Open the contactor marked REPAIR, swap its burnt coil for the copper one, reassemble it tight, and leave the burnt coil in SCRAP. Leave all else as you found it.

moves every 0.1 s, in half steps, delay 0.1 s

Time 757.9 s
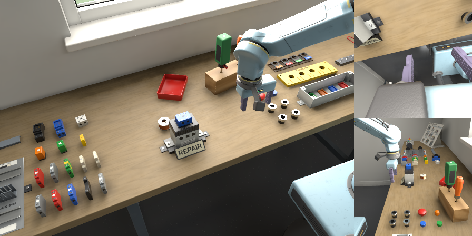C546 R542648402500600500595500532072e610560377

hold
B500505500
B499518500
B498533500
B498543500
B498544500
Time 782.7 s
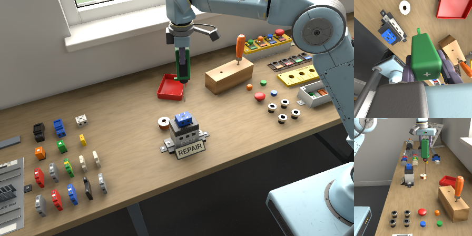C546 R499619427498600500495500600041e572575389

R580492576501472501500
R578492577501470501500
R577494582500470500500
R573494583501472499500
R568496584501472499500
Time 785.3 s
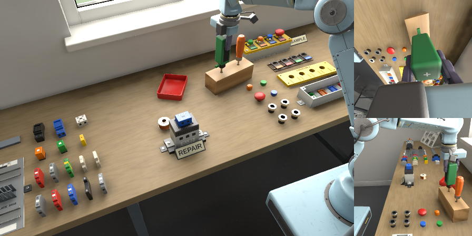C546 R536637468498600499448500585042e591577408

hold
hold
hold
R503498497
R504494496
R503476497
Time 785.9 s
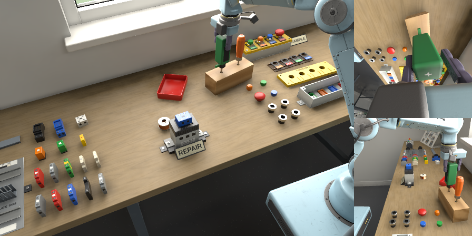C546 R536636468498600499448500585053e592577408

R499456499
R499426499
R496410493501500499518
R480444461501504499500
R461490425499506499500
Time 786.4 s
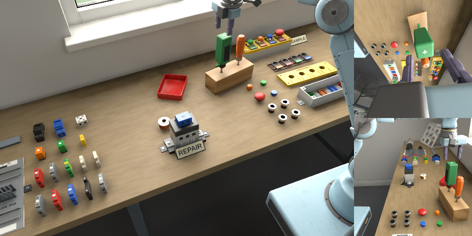C546 R535620466498600500448499586055e591576406

R454524407499506499500
R454538407500506500500
R456540408500506500500
R454540407
R453540408501504499500
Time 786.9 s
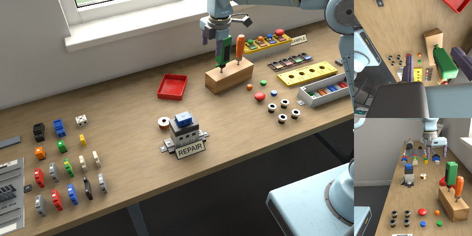C546 R525626444499600500453500588071e589569394

R453540408501506499500
R453542408500506500500
R456540408500506500500
R456540408500506500500
R454540410500504500500
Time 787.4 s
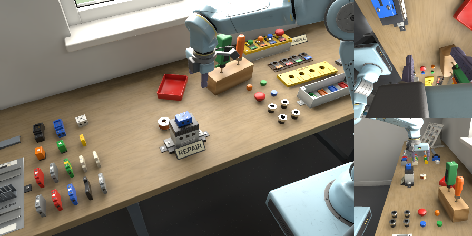C546 R510639417499600500458500591071e584567386

R454542410500504500500
R457538413500506500500
R466530429
R477520455499502499500
R489510477
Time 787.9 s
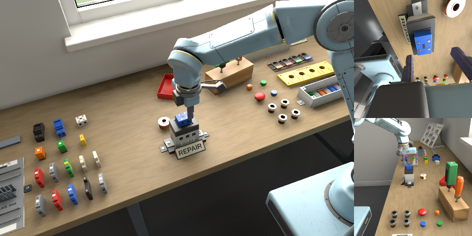C546 R499648395500600500461500592071e576569380

hold
R500500500
hold
R500504500
R500520500
R500542500
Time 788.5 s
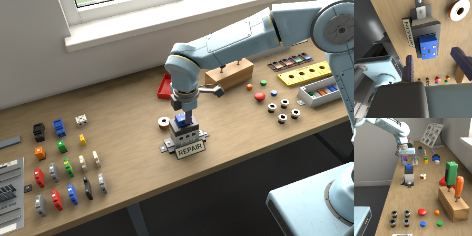C546 R498649393500600500462500592071e574570379

R499564501
R499574501
R499560504501500501500
R497538506
R499518504
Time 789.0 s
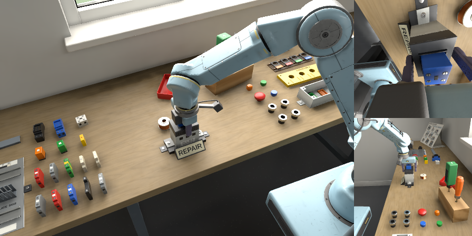C546 R498665393500600500462500592071e569574383

hold
hold
R500500500500502500460
R500500500500502500460
R500500500500500500460
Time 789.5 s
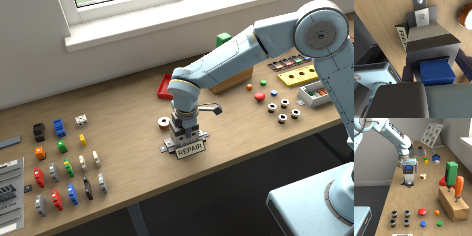C546 R498667394499600500462500593071e568575383

R499500501500500500460
R500500500500500500490
R500500500500500500490
R500500500500500500490
hold
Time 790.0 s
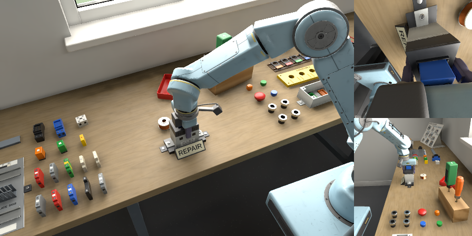C546 R498667394499600500462500593057e568575383

hold
R500480500
R500456500
R500424500
R500398500
R500388500
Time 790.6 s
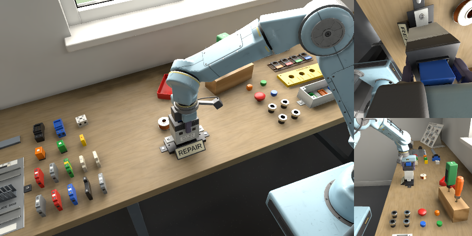C546 R498658394500600500463500593057e571572381

R503396503
R520434525
R540476551
R554516568
R558540572
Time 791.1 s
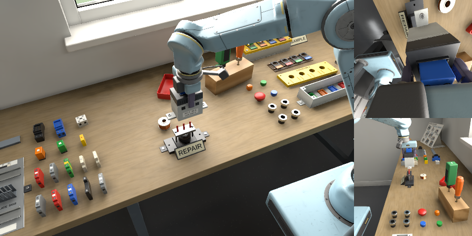C546 R502638399500600500462500593057e579567379

R560552573
R558558572
R556566563
R547574555
R526578531
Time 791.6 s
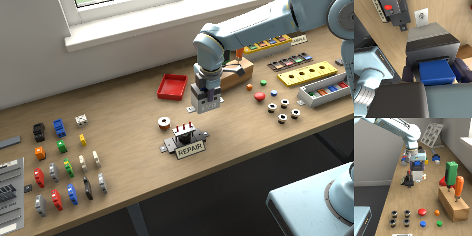C546 R517650417500600500462500593057e585567387

R507574510
R500556500
R501532499
R500512500
R499502499
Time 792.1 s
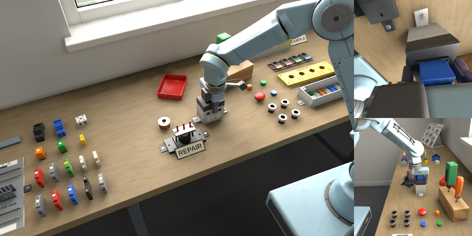C546 R521669423500600500462500593057e582572393

hold
hold
hold
R500500500500500500514
hold
hold
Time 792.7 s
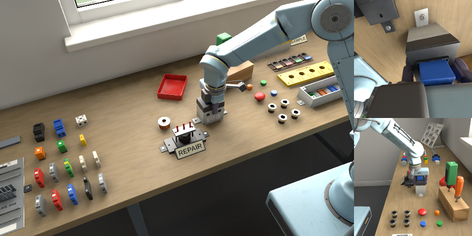C546 R521670423500600500462500593057e582572393

hold
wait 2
R501498499
R503498497
R501488496
R500470497
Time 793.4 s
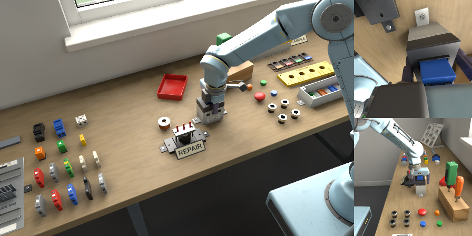C546 R522670422500600500462500593071e582572393

R500442500
R500414500
R486414486
R464436462
R443470441500500500475
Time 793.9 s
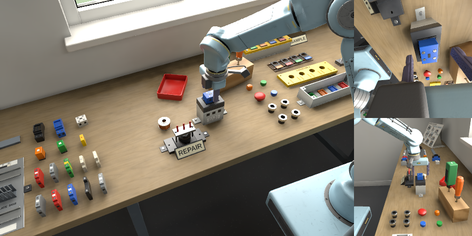C546 R521655422499600500463499593071e587567387

R432498430
R426518424
R427526425
R440528435
R460528458
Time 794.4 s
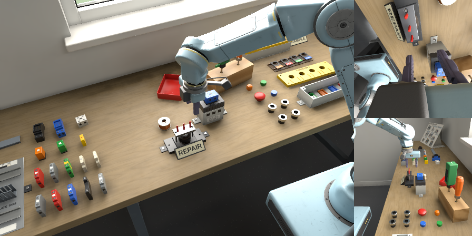C546 R503653402500600500463500593046e576570383

R479522479500500500500
R493510493
R499502499
hold
R500500500
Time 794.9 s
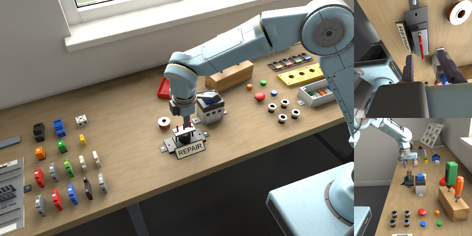C546 R497657396500600500463500593046e571573382

R500508500
R500522500
R499538501
R500550500
R500548503
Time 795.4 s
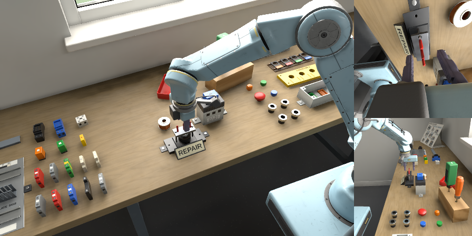C546 R497662396500600500463500593046e569574383

R499536507
R499522504
R499508501
hold
R501500501500500500460
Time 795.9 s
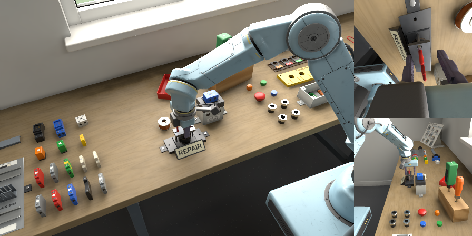C546 R497670397500600500463500593046e566577385

R501500501500500500460
R500500500500500500460
R499500499500500500468
hold
R500500500
